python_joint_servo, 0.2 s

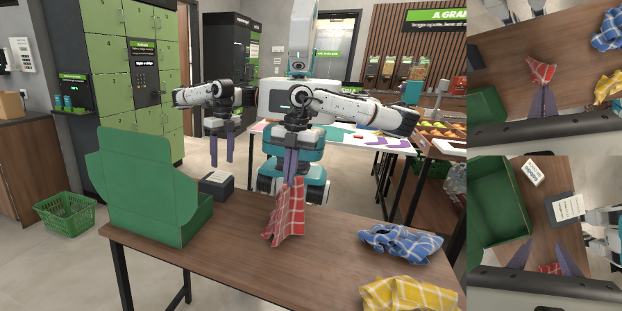R joints 89 43 -76 108 94 -104 0, 428 -179 202, 0 0 -100, -91 41 0, 60. L joints 91 23 -78 92 89 -102 64, 479 77 204, 4 0 -100, 7 100 0, 4. Torso joints 403. Base. Camera 1186 205 558, -85 -38 -36, -42 91 2
right.servo_j([1.559, 0.742, -1.318, 1.888, 1.639, -1.808, 0.001])
right.gripper.move(0.060)
left.servo_j([1.585, 0.399, -1.353, 1.598, 1.548, -1.775, 1.123])
left.gripper.move(0.004)
torso.move(0.403)
base.move(0.000, 0.000, 0.000)

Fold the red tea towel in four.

right.servo_j([1.560, 0.741, -1.318, 1.886, 1.640, -1.809, 0.000])
left.servo_j([1.648, 0.398, -1.381, 1.573, 1.597, -1.765, 1.048])
left.gripper.move(0.000)
